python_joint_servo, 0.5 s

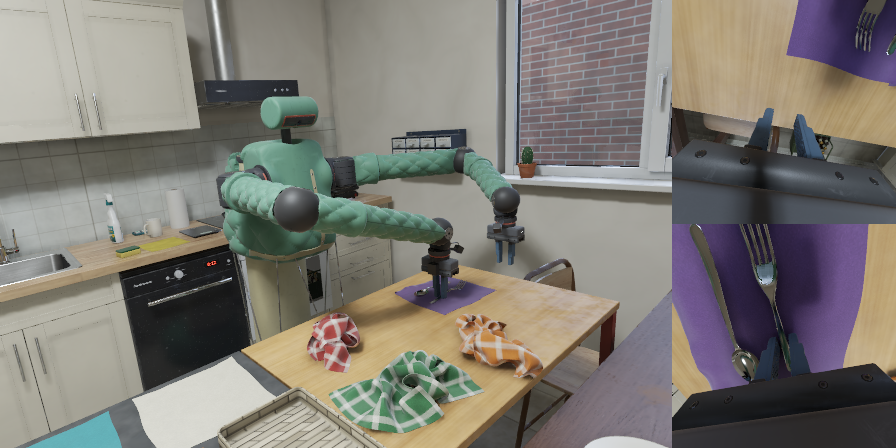R joints 92 14 -108 101 -92 72 -7, 678 140 147, 0 0 -100, 100 7 0, 15. L joints 93 60 -102 104 88 -80 -46, 760 384 212, 0 0 -100, -100 0 0, 30. Torso joints 689. Base. Camera 1498 -898 707, -77 60 -23, 63 78 -8
right.servo_j([1.604, 0.242, -1.885, 1.759, -1.609, 1.258, -0.118])
right.gripper.move(0.015)
left.servo_j([1.620, 1.055, -1.785, 1.822, 1.543, -1.391, -0.803])
left.gripper.move(0.030)
torso.move(0.689)
base.move(0.000, 0.000, 0.000)

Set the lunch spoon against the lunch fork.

right.servo_j([1.604, 0.241, -1.884, 1.759, -1.607, 1.260, -0.118])
right.gripper.move(0.022)
